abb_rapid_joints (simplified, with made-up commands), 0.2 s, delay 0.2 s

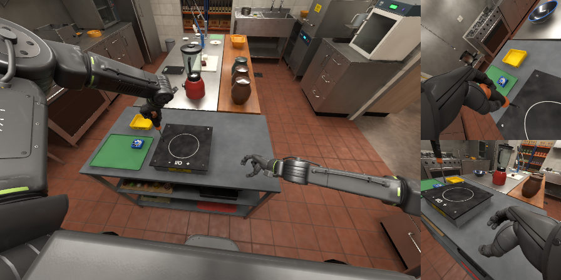R joints 68 63 -106 122 27 -24 89, 419 -116 173, -13 51 -85, 97 25 1, 44, tips 12 11 104, 20 67 105, 5 68 105, -8 34 55, -18 33 50. L joints 118 29 -145 91 84 -73 129, 573 300 284, -1 1 -100, -30 -95 -1, 25, tips 13 -19 104, 19 -55 105, 5 -58 105, -9 -36 47, -18 -35 43. Torso joints 917. Base. Head 6 51. Camera 131 7 721, 62 6 -78, 10 -99 0
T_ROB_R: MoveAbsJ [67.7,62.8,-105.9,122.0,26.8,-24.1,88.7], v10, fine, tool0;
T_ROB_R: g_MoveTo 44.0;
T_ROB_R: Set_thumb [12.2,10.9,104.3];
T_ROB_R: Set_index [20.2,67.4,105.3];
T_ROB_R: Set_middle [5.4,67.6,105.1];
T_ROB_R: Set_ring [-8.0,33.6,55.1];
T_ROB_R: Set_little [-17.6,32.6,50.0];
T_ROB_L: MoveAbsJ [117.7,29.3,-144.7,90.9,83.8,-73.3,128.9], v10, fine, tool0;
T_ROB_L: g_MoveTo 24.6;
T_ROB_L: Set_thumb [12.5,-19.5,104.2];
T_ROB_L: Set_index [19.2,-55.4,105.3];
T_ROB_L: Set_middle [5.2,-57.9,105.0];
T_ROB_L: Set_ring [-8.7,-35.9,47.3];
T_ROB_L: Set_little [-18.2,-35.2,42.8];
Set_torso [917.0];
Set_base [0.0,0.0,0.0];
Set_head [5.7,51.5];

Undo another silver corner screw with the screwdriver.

T_ROB_R: MoveAbsJ [67.7,62.7,-105.9,121.8,26.8,-24.1,88.7], v10, fine, tool0;
T_ROB_R: g_MoveTo 44.3;
T_ROB_R: Set_thumb [12.0,10.8,104.2];
T_ROB_R: Set_index [20.2,67.6,105.3];
T_ROB_R: Set_middle [4.9,67.3,105.0];
T_ROB_R: Set_ring [-8.0,33.7,54.9];
T_ROB_R: Set_little [-17.9,33.1,49.5];
T_ROB_L: MoveAbsJ [115.3,46.3,-132.5,112.4,56.4,-63.1,101.2], v500, fine, tool0;
T_ROB_L: g_MoveTo 9.8;
T_ROB_L: Set_thumb [13.9,-39.6,98.2];
T_ROB_L: Set_index [18.2,-48.2,103.3];
T_ROB_L: Set_middle [4.5,-46.2,100.8];
T_ROB_L: Set_ring [-8.9,-35.1,47.0];
T_ROB_L: Set_little [-17.9,-35.3,42.8];
Set_base [-0.1,0.0,0.0];
